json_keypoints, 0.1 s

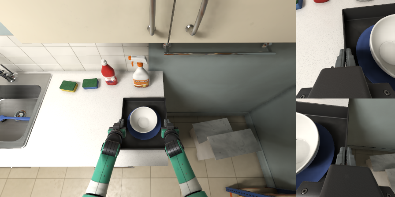R 509 -105 955, 70 0 -71, 1 -100 0, 4. L 509 151 955, 71 0 -71, 0 -100 0, 4. Base. Head 0 63. Camera 263 0 1723, 45 0 -89, 0 -100 0
{"right": {"points": [425.0, -105.4, 1040.6, 509.4, -93.4, 955.3, 509.5, -117.1, 955.4]}, "left": {"points": [424.5, 150.3, 1040.5, 509.2, 138.9, 955.4, 509.1, 162.6, 955.4]}, "base": [0.0, 0.0, 0.000], "head": [0.001, 1.099]}

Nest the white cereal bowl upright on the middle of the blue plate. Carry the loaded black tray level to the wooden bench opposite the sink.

{"right": {"points": [427.6, -106.0, 1061.2, 512.4, -96.2, 976.3, 512.5, -116.2, 976.4]}, "left": {"points": [427.2, 150.2, 1061.1, 512.2, 140.7, 976.4, 512.1, 160.8, 976.4]}, "base": [0.0, 0.1, 0.000], "head": [0.004, 1.100]}
